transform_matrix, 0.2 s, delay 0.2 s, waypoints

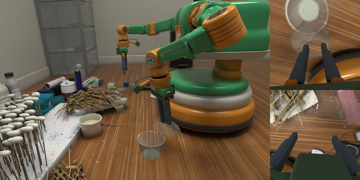R 396 -227 180, 0 -1 -100, 0 -100 1, 80. L 204 261 109, -14 -6 -99, 42 -91 -1, 27. Camera 268 829 428, 7 -94 -33, -100 -6 -4
right matrix: 1.000 0.000 0.000 0.396 0.000 -1.000 -0.007 -0.227 0.000 0.007 -1.000 0.180; gripper: 0.080
left matrix: 0.895 0.424 -0.141 0.204 0.420 -0.906 -0.059 0.261 -0.153 -0.007 -0.988 0.109; gripper: 0.027

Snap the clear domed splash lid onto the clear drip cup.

right matrix: 1.000 -0.001 0.000 0.396 -0.001 -1.000 -0.001 -0.227 0.000 0.001 -1.000 0.180
left matrix: 0.894 0.424 -0.141 0.214 0.420 -0.906 -0.060 0.267 -0.153 -0.006 -0.988 0.108; gripper: 0.033
